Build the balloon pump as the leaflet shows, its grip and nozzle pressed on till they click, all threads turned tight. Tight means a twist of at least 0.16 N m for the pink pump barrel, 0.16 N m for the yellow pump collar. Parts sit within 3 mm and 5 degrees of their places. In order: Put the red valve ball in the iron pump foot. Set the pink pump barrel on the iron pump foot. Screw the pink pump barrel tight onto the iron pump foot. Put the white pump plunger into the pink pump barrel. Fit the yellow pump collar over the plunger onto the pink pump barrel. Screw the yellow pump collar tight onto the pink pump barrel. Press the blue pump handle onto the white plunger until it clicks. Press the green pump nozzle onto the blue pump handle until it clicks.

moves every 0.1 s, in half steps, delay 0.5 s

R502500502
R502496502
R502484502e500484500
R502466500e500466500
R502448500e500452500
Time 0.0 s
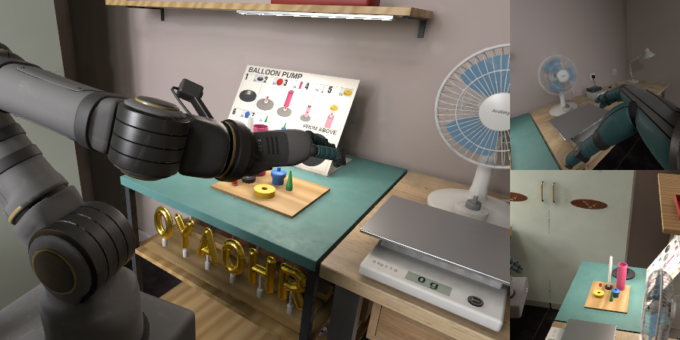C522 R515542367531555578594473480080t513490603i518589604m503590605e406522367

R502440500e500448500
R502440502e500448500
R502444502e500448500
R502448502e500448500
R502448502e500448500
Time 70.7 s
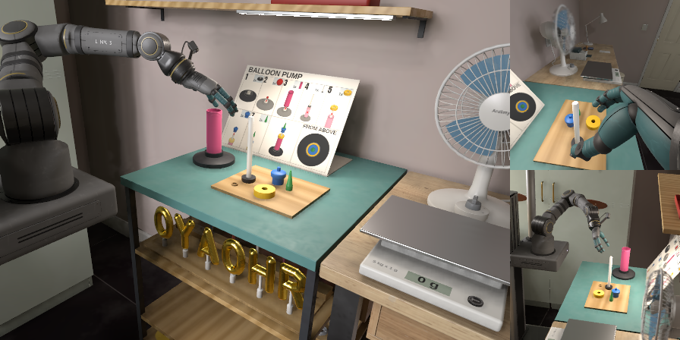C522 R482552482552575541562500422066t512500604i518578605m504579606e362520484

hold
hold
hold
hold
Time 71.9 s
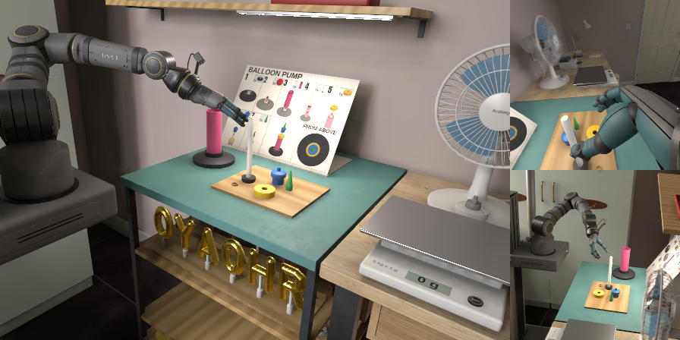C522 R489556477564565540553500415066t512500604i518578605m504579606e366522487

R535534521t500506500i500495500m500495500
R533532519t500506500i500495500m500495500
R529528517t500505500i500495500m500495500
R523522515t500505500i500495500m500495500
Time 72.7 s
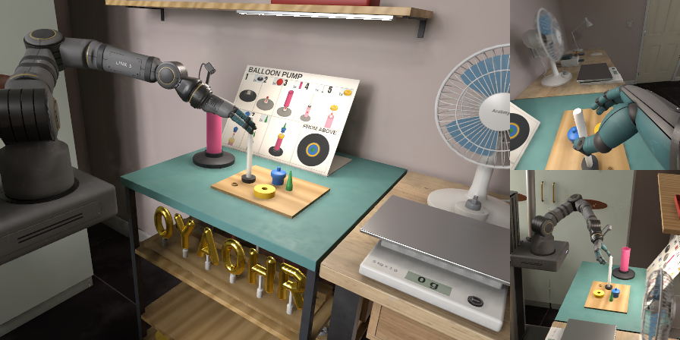C522 R495562481564565540553500415052t513507604i518571605m504572606e372524490

Rt500504500i500495500m500494500
Rt500504500i500495500m500494500
Rt500504500i500495500m500494500
Rt500504500i500495500m500494500
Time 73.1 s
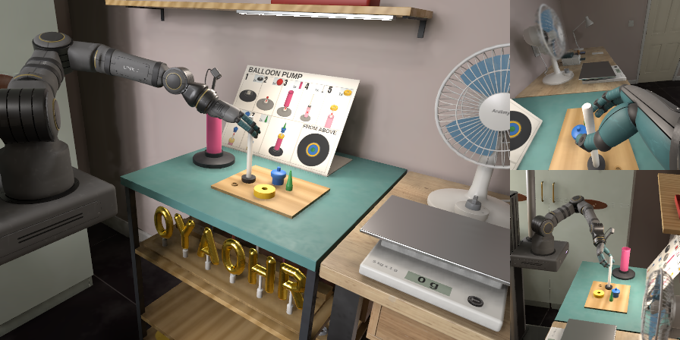C522 R499566483564565540553500415039t513513604i518564605m504565606e376526491

Rt500504500i500495500m500494500
Rt500504500i500495500m500494500
Rt500504500i500495500m500494499
Rt500504500i500495500m500494499
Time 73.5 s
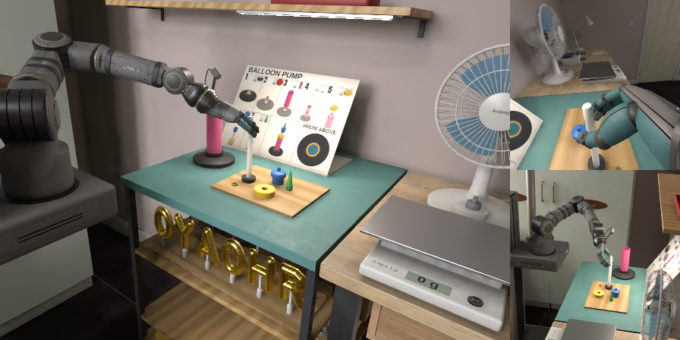C522 R499566483564565540553500415028t513518604i518558605m504558606e376526491

Rt500504500i500495500m500494500
Rt500502500i500494500m500499500
Rt499500500i500494500m500501500
Rt500502500i500495500m500499499
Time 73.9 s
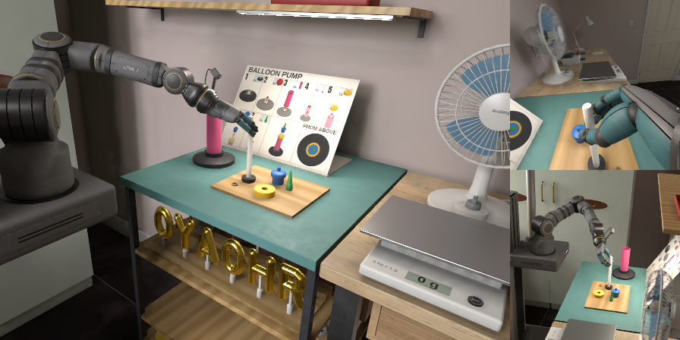C522 R499566483564565540553500415017t513522604i518552605m504551606e376526491

Rt500506499i500498499m500496499
Rt500509498i499498498
Rt500507498i499498498
Rt500509498i500499498
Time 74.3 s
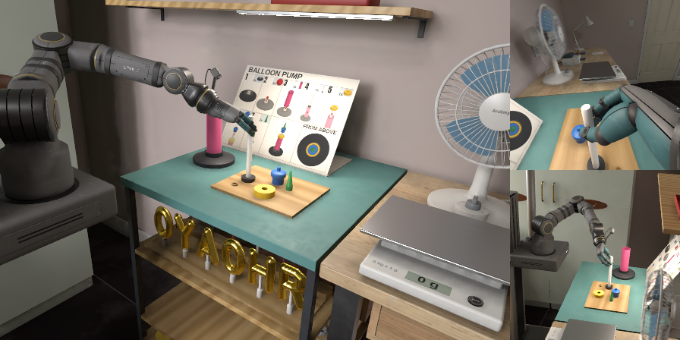C522 R499565483564565540553500415011t513524605i518547606m504548606e376526491

hold
Ri500498498
Rt500507498
hold
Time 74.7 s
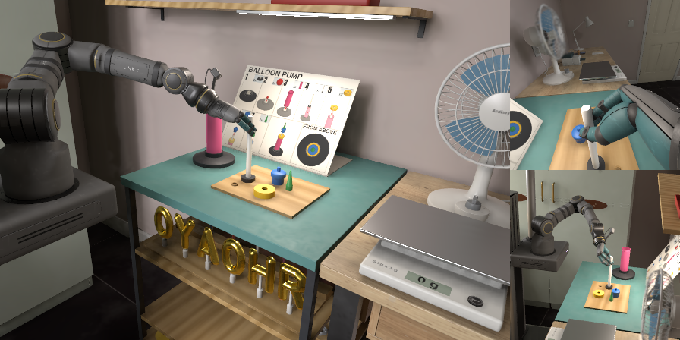C522 R499565483564565540553500415009t513524605i518544606m504546606e376526491

R502496500
R502476504500496500500
R498450508500492500500
R487424522500484502500
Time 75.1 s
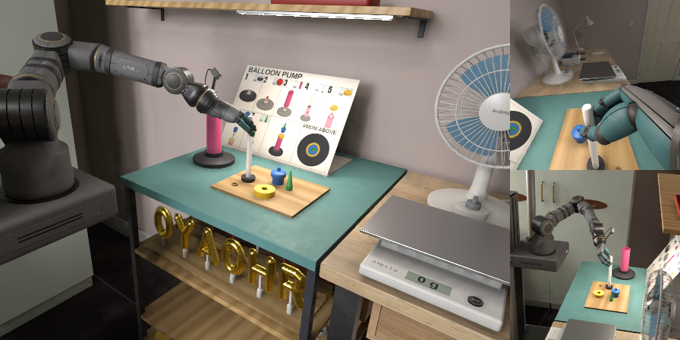C522 R499565483564565540553500415008t513525605i518546605m504547606e376526491

R477408535498478502500e471456471
R466404549498472502500m500496498e463460469
R460406556498470502500
R456406560498470504500m500495498
R456406560498472504500t500507498i500496498
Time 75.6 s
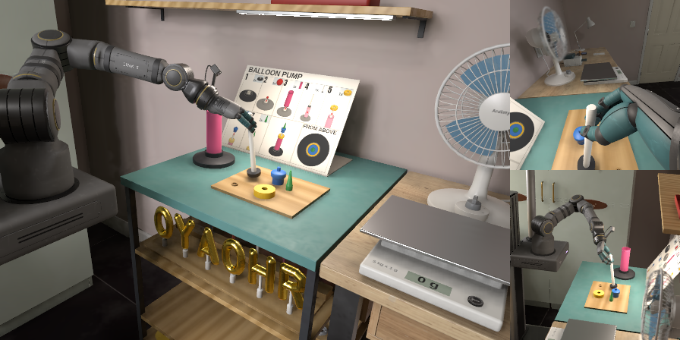C522 R499562484563565542555500416008t513526604i518546605m504547606e376524490

R456406560498472504500t501508498m500495498
R455410564498474502500
R453420572496474502500t500508498
R451434578496474502500
